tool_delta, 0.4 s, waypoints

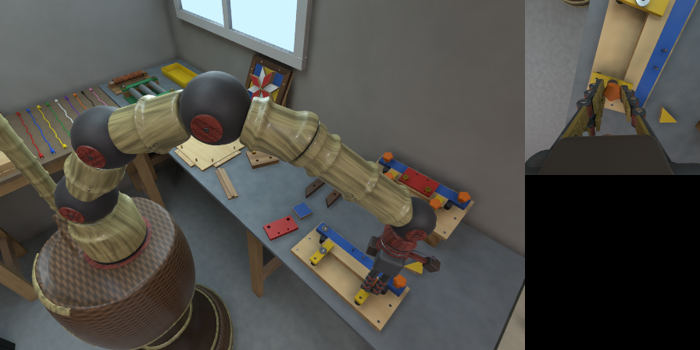R 284 717 316, 1 100 0, 45 -1 89, 29. Base. Camera 820, -1 71 70, 100 1 0

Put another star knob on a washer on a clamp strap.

R500501509500500500490 B500500500
